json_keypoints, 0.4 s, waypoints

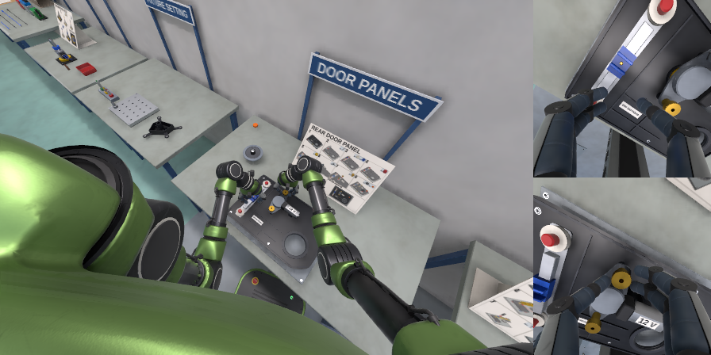R 529 98 108, 0 0 -100, 27 -96 0, 28, tips 0 -24 145, 12 24 146, -12 18 145. L 421 223 132, 0 0 -100, 26 -97 0, 40, tips 0 29 146, 12 -28 147, -12 -29 147. Base. Camera 97 26 929, 49 19 -85, 37 -93 0
{"right": {"points": [528.1, 98.4, 227.9, 522.1, 121.4, 107.8, 535.0, 75.1, 107.9], "thumb": [0.0, -24.2, 144.7], "index": [11.5, 24.4, 146.1], "middle": [-11.5, 17.6, 145.0]}, "left": {"points": [421.3, 223.3, 252.2, 429.3, 194.3, 132.2, 413.7, 252.2, 132.2], "thumb": [0.0, 28.7, 145.6], "index": [11.5, -28.2, 146.9], "middle": [-11.5, -28.6, 146.8]}, "base": [0.0, 0.0, 0.000]}

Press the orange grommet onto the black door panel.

{"right": {"points": [528.4, 99.0, 254.4, 517.7, 125.5, 134.3, 539.2, 71.5, 134.6], "thumb": [0.0, -28.5, 145.3], "index": [11.5, 27.3, 146.0], "middle": [-11.5, 26.7, 146.5]}, "left": {"points": [421.0, 223.6, 252.2, 429.0, 194.5, 132.3, 413.4, 252.4, 132.2], "index": [11.5, -28.1, 147.0], "middle": [-11.5, -28.7, 147.1]}, "base": [0.0, 0.2, 0.000]}
